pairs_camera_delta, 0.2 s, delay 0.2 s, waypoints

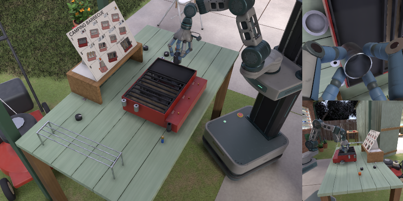R 162 -271 1593, -19 84 51, -97 -9 -21, 44, tips 0 -27 156, 37 0 157, 0 36 157, -27 0 157. Base. Camera 1167, -1 -69 -72

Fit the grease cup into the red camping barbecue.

position x=+70 y=+1 z=+47 rotation rx=+0.0 ry=-2.4 rz=-3.2 grip=-14 thumb thumb_x=+0 thumb_y=+10 thumb_z=-4 index index_x=-20 index_y=+1 index_z=-8 middle middle_x=-1 middle_y=-19 middle_z=-7 ring ring_x=+15 ring_y=+1 ring_z=-7 | base forward=+0 left=+0 turn_left=+0.0
